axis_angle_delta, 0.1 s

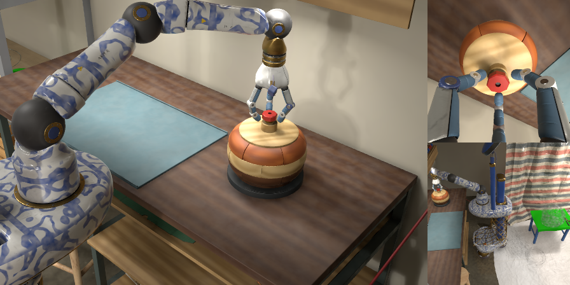R 618 -222 208, 0 1 -100, -12 99 1, 51, tips 0 -34 146, 29 17 147, -29 17 146. Base. Camera -409 -944 918, 63 56 -54, 67 -74 1

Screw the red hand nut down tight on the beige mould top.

position: 0.0 -0.1 0.1; rotation: -0.42 -0.39 0.82 0.4; gripper: 5.1; thumb: 0.0 0.0 0.0; index: 0.0 0.0 0.0; middle: 0.0 0.0 0.0
base: 0.0 0.0 0.0
